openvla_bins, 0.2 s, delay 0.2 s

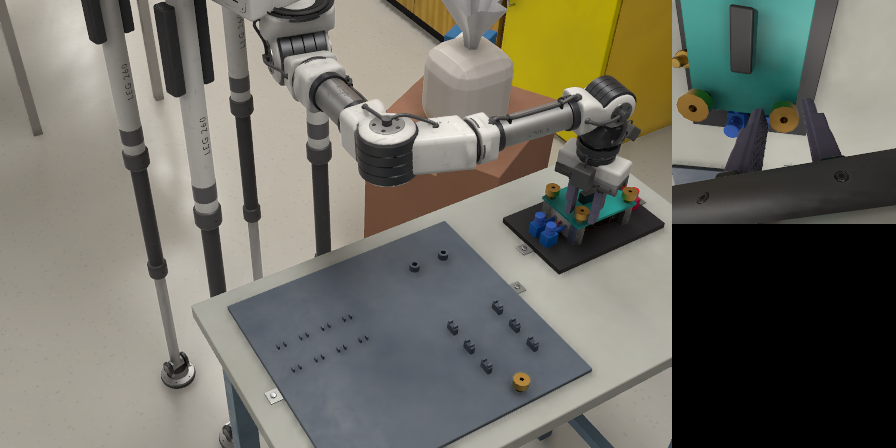R 427 -23 1469, 1 75 66, 77 42 -49, 33. Base. Camera 1038, 0 -75 -66

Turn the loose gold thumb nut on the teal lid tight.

128 128 128 126 65 73 77 128 128 128
